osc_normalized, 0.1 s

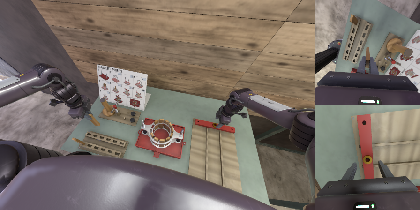R 576 -293 85, 0 0 -100, -100 0 0, 66. L 328 463 245, 0 0 -100, 95 31 0, 11. Base. Camera 126 20 791, 56 15 -82, 26 -97 0

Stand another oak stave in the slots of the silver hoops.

[0.000, 0.000, 0.000, 0.000, 0.000, 0.000, -0.19, 0.041, -0.086, 0.045, 0.002, 0.001, 0.074, 1.00, 0.000, 0.000, 0.000]
